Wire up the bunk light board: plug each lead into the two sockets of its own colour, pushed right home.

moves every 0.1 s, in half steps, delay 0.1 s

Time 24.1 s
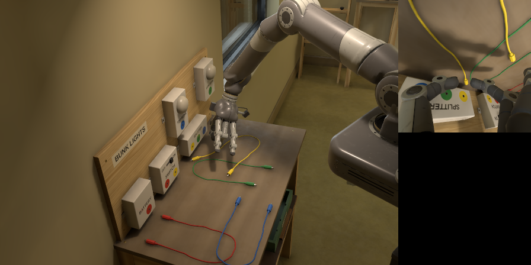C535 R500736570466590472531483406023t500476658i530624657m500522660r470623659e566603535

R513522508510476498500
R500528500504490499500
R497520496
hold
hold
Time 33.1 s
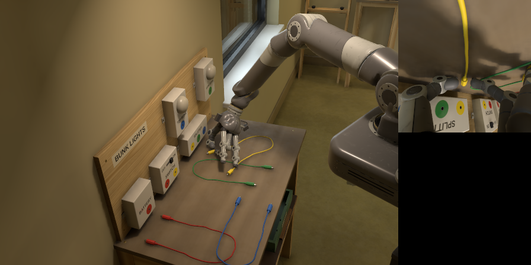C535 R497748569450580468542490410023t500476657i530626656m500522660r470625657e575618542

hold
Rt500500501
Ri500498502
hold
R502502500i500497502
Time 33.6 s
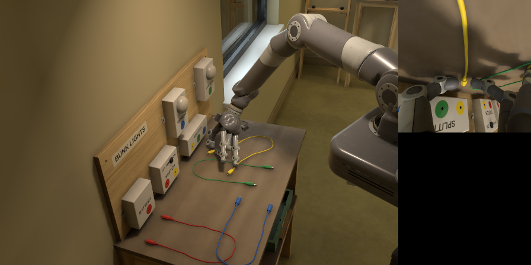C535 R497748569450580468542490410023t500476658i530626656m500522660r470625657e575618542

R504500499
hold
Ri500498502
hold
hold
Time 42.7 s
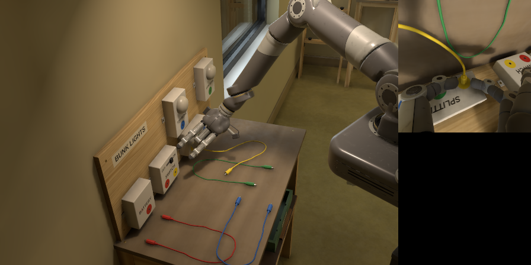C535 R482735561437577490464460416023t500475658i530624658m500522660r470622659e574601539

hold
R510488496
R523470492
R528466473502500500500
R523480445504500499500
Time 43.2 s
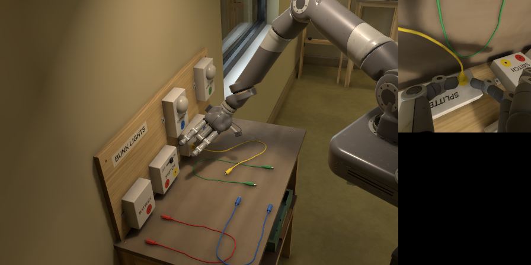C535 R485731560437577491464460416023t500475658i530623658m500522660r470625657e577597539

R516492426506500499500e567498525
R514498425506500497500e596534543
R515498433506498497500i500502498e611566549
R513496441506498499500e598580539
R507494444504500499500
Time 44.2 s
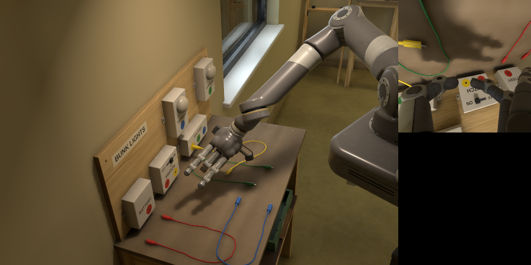C535 R490728517440580501463474411023t500475658i530623659m500522660r470624657e609620551

R441514390512500498500
R429518398512498498500
R420522406513498496500
R417522414512500496500e369522442
R425524427510500498500e393526443
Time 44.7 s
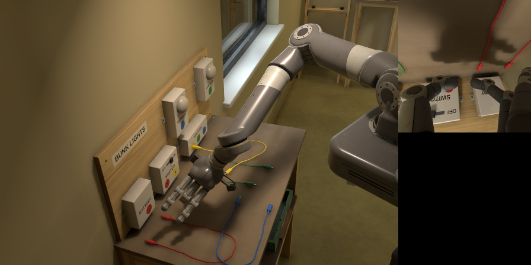C535 R469734487443581511463487408023t500475658i530623659m500522660r470624657e570631540

R443526447508498499500e421530448
R465530471e456528467
R483530493502500502500
R494520503
hold
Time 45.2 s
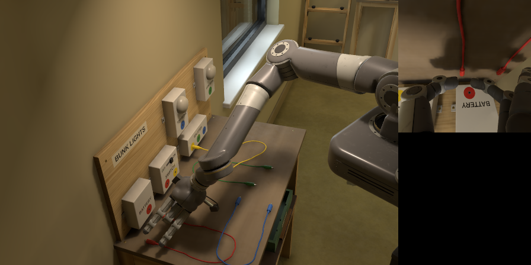C535 R460741479443581515463491407023t500475658i530623659m500522660r470624657e558637532

hold
hold
R500502502
R495512505498498500500
R491522508
R493526505500498500500
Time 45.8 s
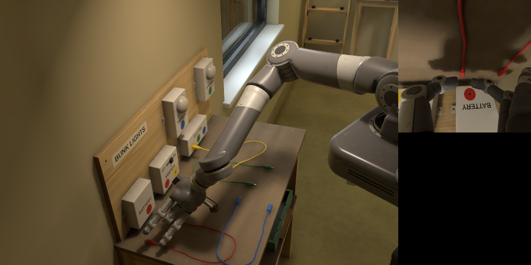C535 R459743480442581514464490407023t500475658i530623659m500522660r470624657e559639532

R496524501500498500500
R500518500
R500512502e495500497
R500506502e493494497
R500502500e496494499
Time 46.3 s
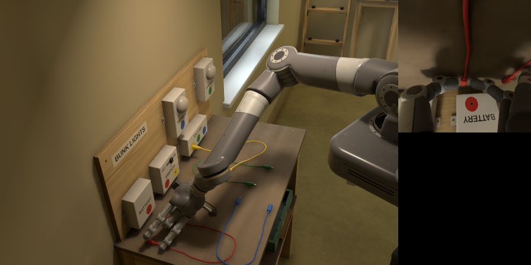C535 R458748481442581513465490407023t500475658i530623659m500522660r470624657e558641531

hold
hold
hold
R502500498t500501500
hold
hold
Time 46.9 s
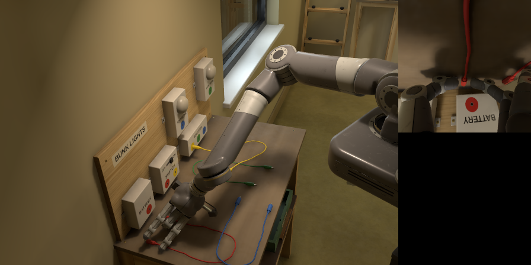C535 R458748480442581513465490407023t500476658i530623659m500522660r470624657e557640531

R500498500
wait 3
Rt500505500i500502498m500495500
hold
Rm500495500
Rt500503500m500495500
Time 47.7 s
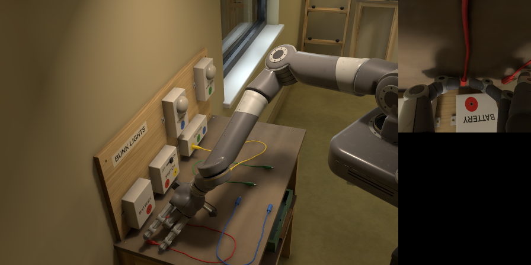C535 R458748480442581513465490407014t500480658i530622659m500517660r470624657e557640531

Rt500503500m500495500
Rt500503500m500495500
Rt500504500m500495500
Rt500504500m500495500
Rt500503498i500502498m500494497
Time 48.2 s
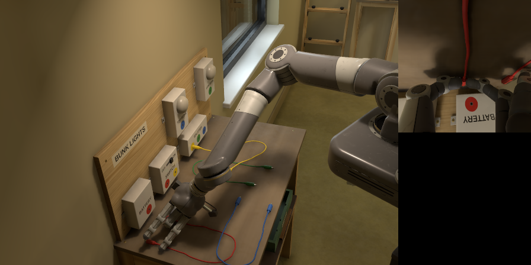C535 R458748480442581513465490407006t500483659i530622660m500513661r470624657e557640531

Rt500510493i500499501m500483488r500496503
Rt500517488i500495504m500473480r500493506
Rt500519487i500492506m500471478r500493506
R500492500t500520486i500491507m500469477r500492506
R500474502t500521486r500492506
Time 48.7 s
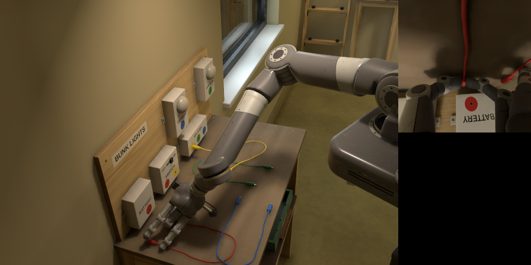C535 R458747480442581513465490407006t500483659i530616664m500512660r470616664e557640531

R510458511494500501500i500492506r500492506
R524448522481500505500i500494504r500492505
R537454541467500509500e604488564
R551472552457500511500e624488565
R558484557452498514500t500521485i500497502r500495503e633496555
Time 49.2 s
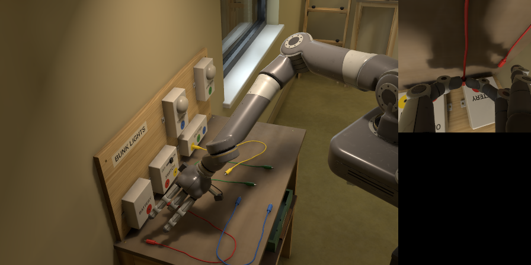C535 R464737486439579499466472410006t500483659i530607671m500512661r470605671e570635540

R558490559452498514500i500497502r500494503e639514544
R548494557454498514500e612510528
R519506554462500512500
R491516546473500508500r500496501
R477518532487500504500
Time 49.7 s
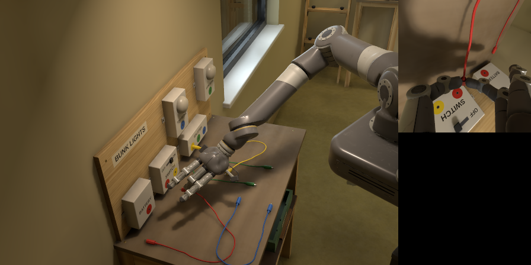C535 R475736501430565470471436429006t500483659i530605672m500512661r470599675e599635550

R478512516r500496502
R491506506
hold
hold
hold
R500500500
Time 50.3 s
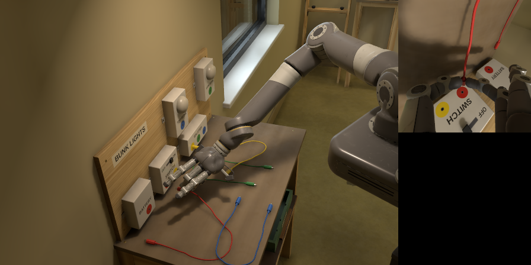C535 R471738504429563467472433431006t500483659i530604672m500512661r470594677e593631549

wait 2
R486496512502500502500
R473492523502502502500
R469492521500502502500
R472496515500502502500
R481498509
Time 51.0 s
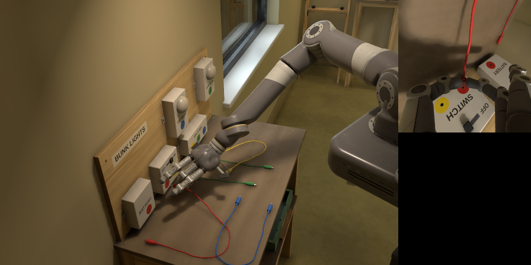C535 R466737508428562469472433431006t500483659i530604672m500512661r470594677e587629548

R489498506
R492498503
R494500503
R495500505
R493500505
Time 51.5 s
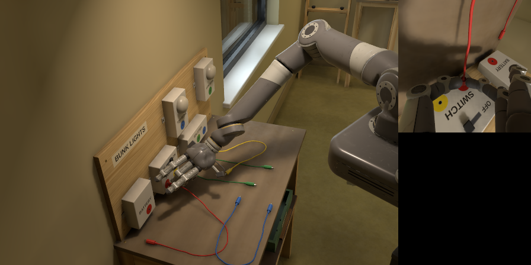C535 R463736509428562469472433431006t500483659i530604672m500512660r470594677e585628547

R490500504
R490500504
hold
R490498504
R488500504
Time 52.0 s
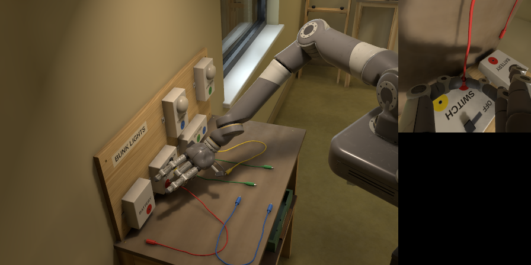C535 R463736509428562469472433431006t500483659i530604672m500512660r470594677e584627546

R490500504
hold
hold
R488500504
R487500506
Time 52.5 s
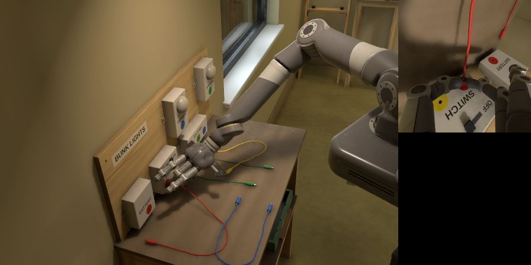C535 R462736509428562469472433431006t500483659i530604672m500512660r470594677e583627546

R485498507
hold
R491498506
hold
hold
R495498505
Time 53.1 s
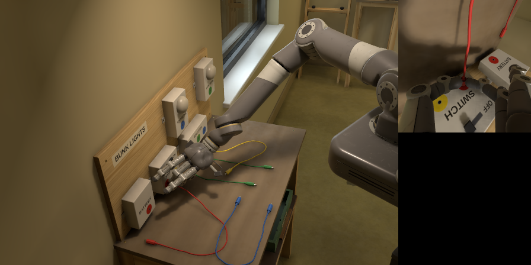C535 R461736510428562469472433431006t500483659i530604672m500512660r470594677e582627546

R498498502
R500498502
hold
R502498502
hold
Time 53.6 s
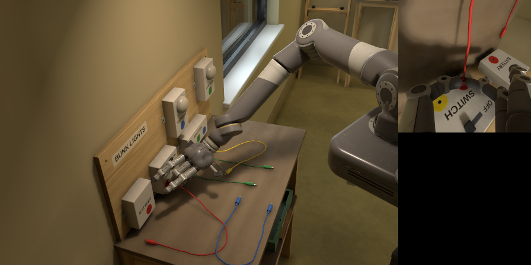C535 R462736510428562469472433431006t500483659i530604672m500512661r470594677e583627546

hold
R500500500t500517489m500476484
Rt500506497m500491496
Rt500499500m500501500
Rt500498500m500502500
Rt500496500m500504500
Rt500495500m500505500
Rt500493499i500510493m500509500r500515492
Ri500515489r500522487
